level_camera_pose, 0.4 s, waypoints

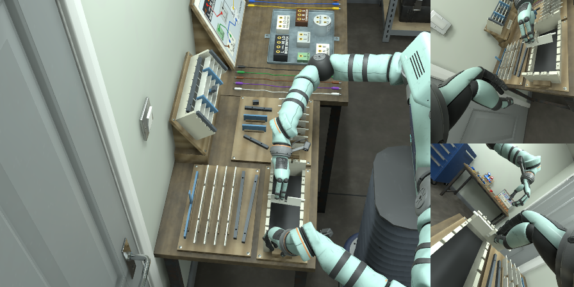R 110 1399 969, -11 91 -41, -11 -42 -90, 0, tips 13 36 104, 17 44 105, 3 44 106. L 87 1334 752, 0 100 0, 67 0 -74, 18, tips 13 -24 105, 18 -54 105, 4 -55 105. Base. Camera 1523, -5 76 64, 100 6 0
R528850492489591459489458410000t500500500i500500500m500500500 L522833438500600500567500426018t500500500i500500500m500500500 B500500500

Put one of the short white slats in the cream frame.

R525858472486587452489451414000t505538474i498474483m502483490 L522834438500600500567500426018
